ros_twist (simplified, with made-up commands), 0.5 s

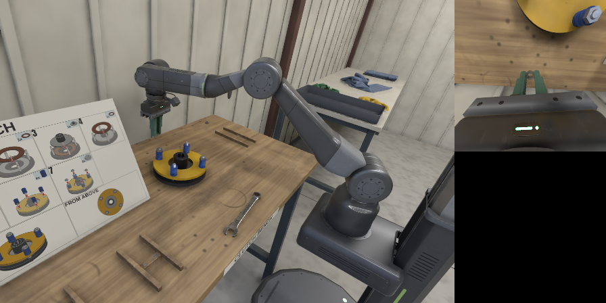R 761 203 76, 0 0 -100, -16 99 0, 16. Base. Camera 71 816 536, 45 -75 -49, -81 -57 13

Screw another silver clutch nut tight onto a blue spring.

twist: {linear: {x: -0.113, y: 0.061, z: 0.059}, angular: {x: -0.01, y: 0.00, z: 1.90}}
gripper: {position: 0.000}
cmd_vel: {linear: {x: 0.000, y: 0.000}, angular: {z: 0.000}}
